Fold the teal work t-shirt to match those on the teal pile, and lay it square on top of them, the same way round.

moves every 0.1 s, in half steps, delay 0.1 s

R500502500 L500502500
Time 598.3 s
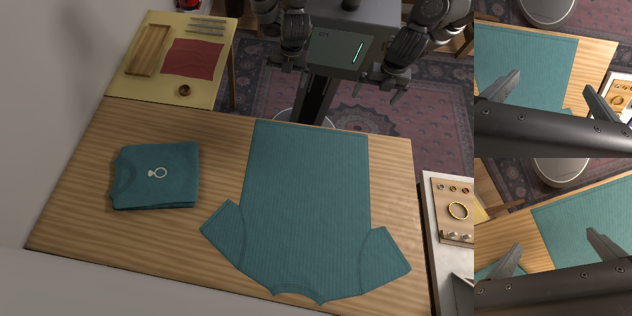C563 R535682416500600500596500472110e493593466 L605680393500600500596500472110e667593412

B501500497
B503500489
B507500477
B510500464
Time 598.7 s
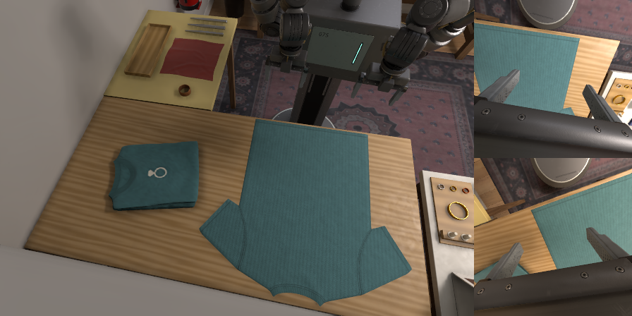C563 R533682417500600500596500471110e493593466 L603680393500600500595500470110e666593411

R496504500 B513499453
L496504500 B516499444
B519499437
L497502501 B521499431
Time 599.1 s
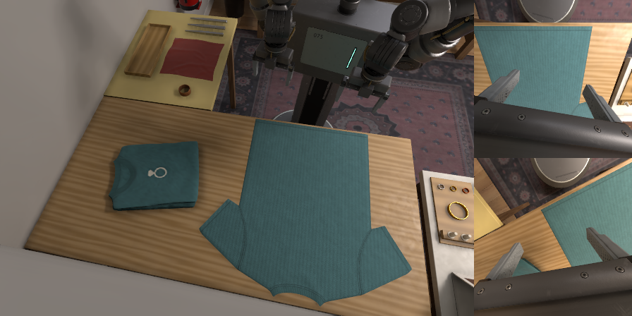C563 R521682421500600500590500457110e489593475 L587680387500600500590500457110e654593398

B522498424
B523498420
B523498420
B523498421
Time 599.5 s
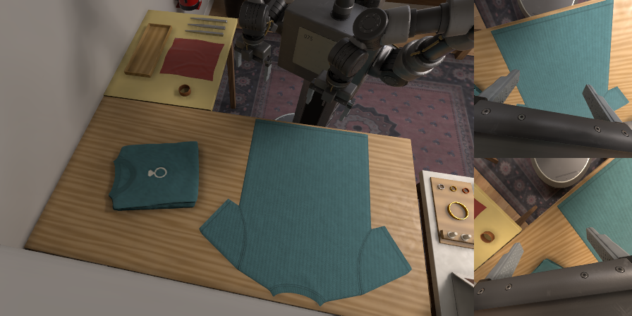C563 R504682431500600500579500438110e485593491 L560680383500600500578500438110e629593379

B523498423
B522498424
B520498431
B518499437
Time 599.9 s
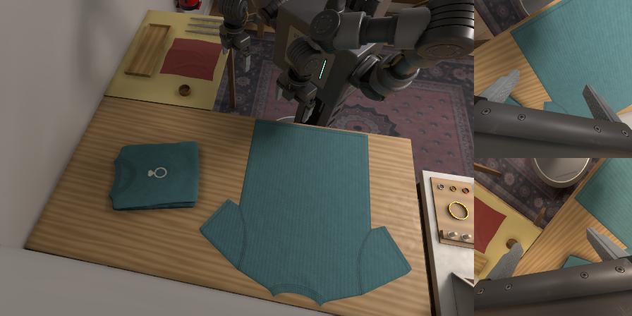C563 R490682445500600500563500422110e484593507 L534680386500600500562500422110e599593366

B516499446
B513499455
B510499465
L503502499 B507499477
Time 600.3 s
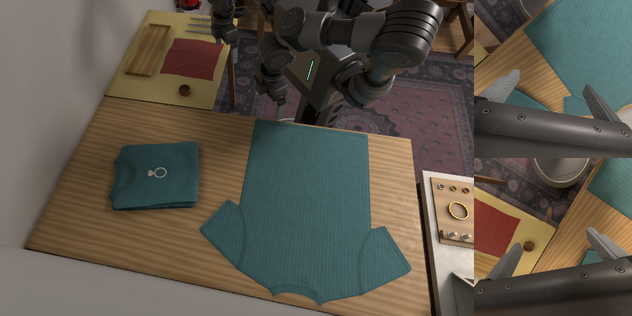C563 R482682456500600500550500414110e486593519 L516680391500600500550500413110e576593361

R503502499 B503500489
R504502497 L504502497
hold
L503502499
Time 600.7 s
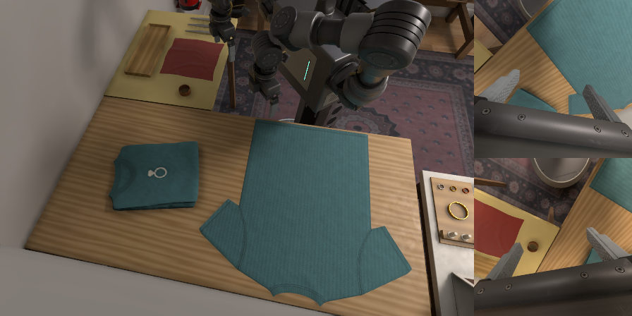C563 R481682458500600500548500412110e487593522 L513680392500600500547500412110e570593360

hold
hold
hold
hold
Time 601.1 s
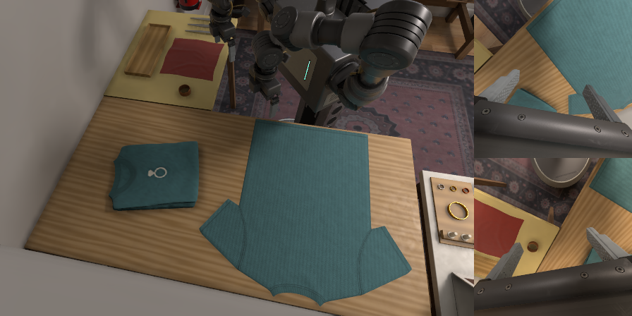C563 R481683458500600500548500412110e487593522 L513680392500600500547500412110e571593360

hold
R500496500e505492503 L500496500e505492503
R500482500e505476503 L500482500e505476503
R500464500e505460503 L500464500e505460503
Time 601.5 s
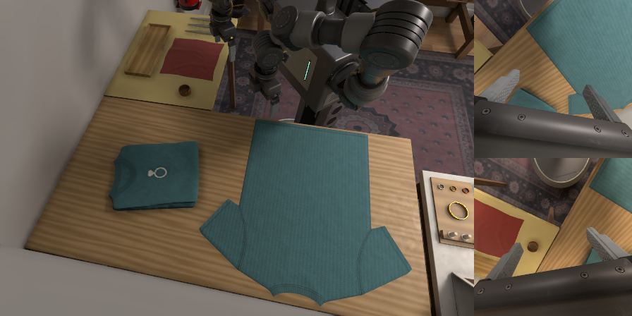C563 R481682458500600500548500412110e487592522 L513679392500600500547500412110e571593360

R502452501e507452504 L502452501e507452504
R502446501e508450506 L502446501e509450504
R500450500e507452504 L500450500e507450504
R500462500e502454501 L500464500e502454501
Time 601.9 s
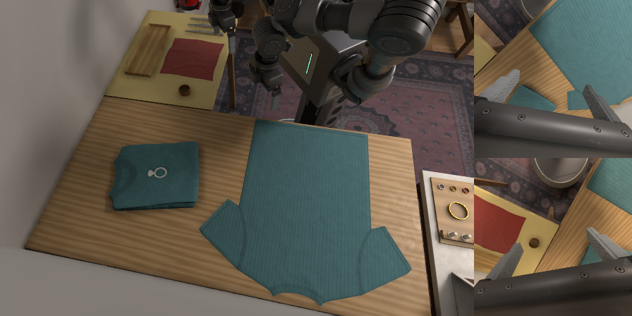C563 R481673458500600500548500412110e488584522 L514670392500600500547500412110e571584360

R500482500e499466497 L500482500e498466499
L500496500
hold
hold
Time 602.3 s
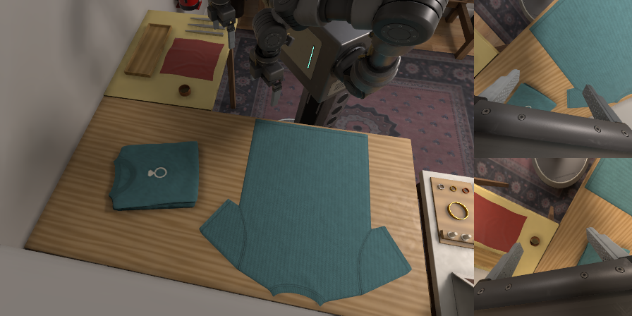C563 R481668458500600500548500412110e487578522 L514665392500600500547500412110e570578360

hold
hold
R504506496500506500500 L489504495500496504500
R507514490500512500500e486506493 L477508488501490507500e493508483
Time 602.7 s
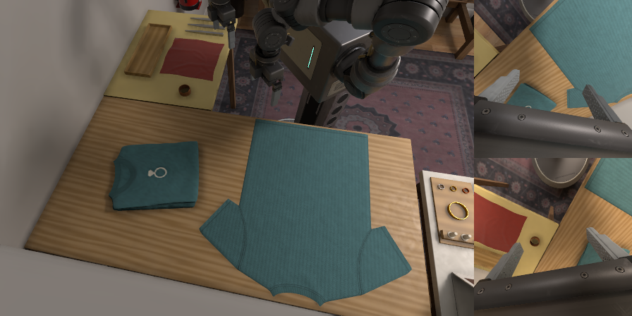C563 R481668458500600500547500412110e487578522 L514665392500600500547500412110e571578360

R513524484500518500500e472514484 L465512480501486512500e485518472
R514530480500524500500e462520477 L453514477503482517500
R519536476500530500500e464520469 L443516471504476520500
R524540474500536500500e470516461 L436516468505472522500
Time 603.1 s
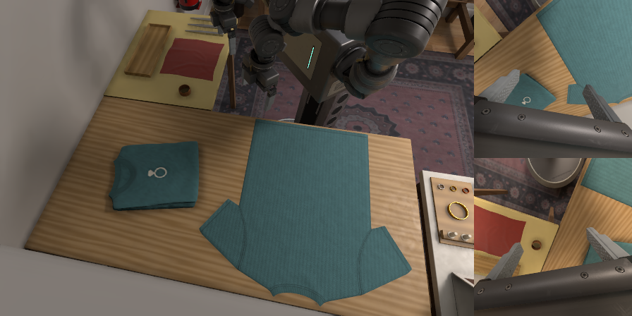C563 R484672455500600500535500406110e482580518 L506667388491600501556506418110e568581355

R528542471500538500500e484510456 L435518465505472525500
R526542470500536500500e492506454 L433518464507472526500
R526542470500536500500e495506453 L431518463507470526500
R524542470498538499500e495508453 L430518465510470525500
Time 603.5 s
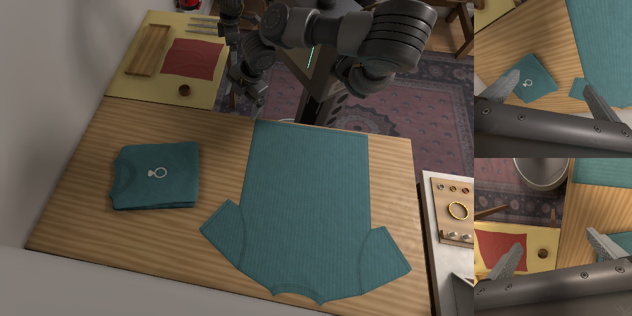C563 R489680449500600500510500400110e477584509 L492670381474597501569519431110e565585350

R523544471498538499500e497510452 L431520468510472525500
R525542472500538500500 L432518466513472524500
R525542472500536500500 L433518464513474524500
R526540470500536500500 L435518465514474525500
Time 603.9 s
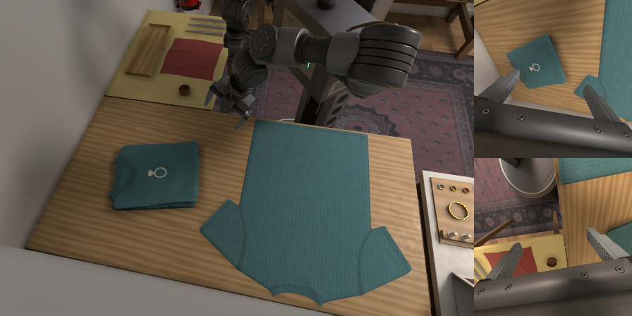C563 R493687444500600500486500401110e476586497 L480673375460592502577534445110e560591344

R522538473498532499500 L439516470513476522500
R520532479498528499500 L446514473511480519500
R516526486500522500500 L458510481508484515500
R513520488500516500500 L470508488507488513500
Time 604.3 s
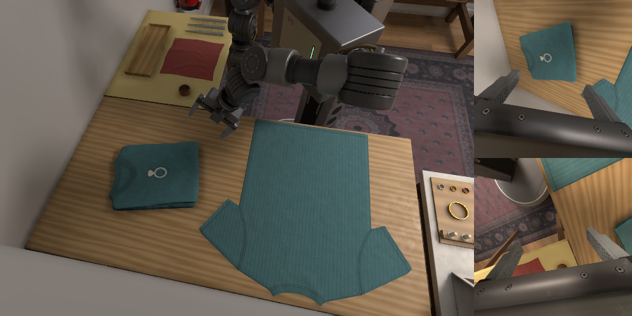C563 R498695439500600500464500407110e475589487 L468676368447585502578550462110e557598338

R506512492500510500500 L486504493
hold
hold
hold
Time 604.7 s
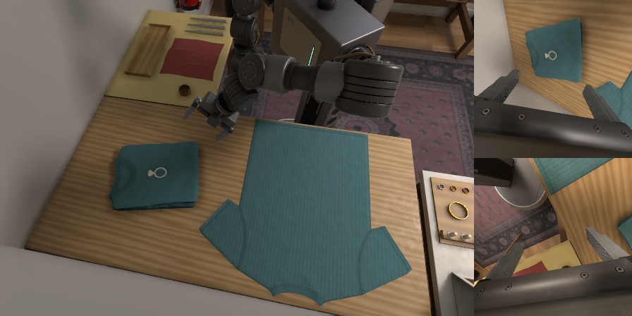C563 R499697437500600500457500410110e475591483 L464677366442581502577555468110e556601336

R501502503
hold
L500504500
hold
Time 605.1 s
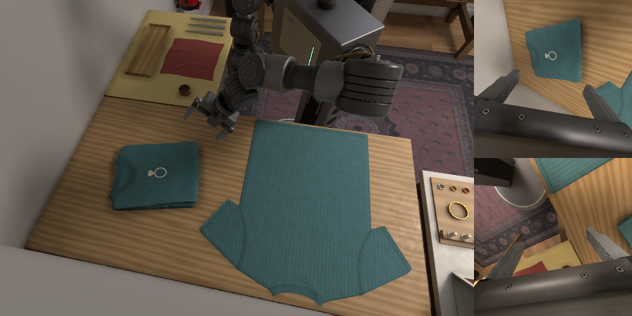C563 R499697437500600500457500410110e475591483 L464677366442582502577555468110e556601336

hold
hold
R501502498500500500493 L501504498503496499493
R504504497500502500485 L501504494505492498485
R504504496500504500500 L503504490506490496500
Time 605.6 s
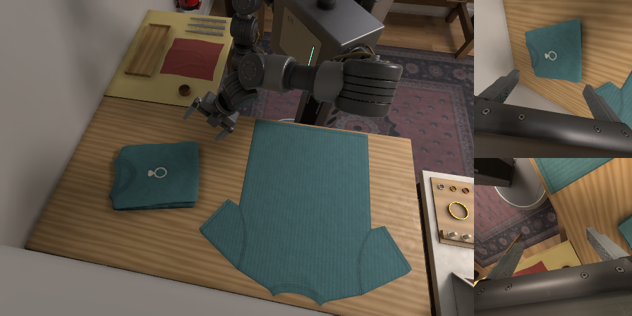C563 R499697437500600500457500410110e476591483 L464677366442582502577555468110e555601336

R504504496500506500478 L502504487506488496490
R504504496500508500500 L502506487506486496500
R506506496500508500493 L501508485509484496492
R506508496500508500500 L502508483509482496500e504496502
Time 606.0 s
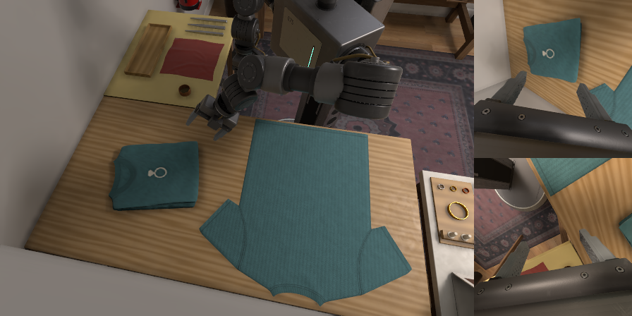C563 R500697436500600500453500412087e476591482 L464678364444583501581555478088e555602335

R507508495500508500492 L502508479511480496493e504494502
R508508493500510500500 L502508479512478495500e502496501
R510508494500512500493 L503510477512476495492
R510510494500512500500e512496495 L503514477513474493500
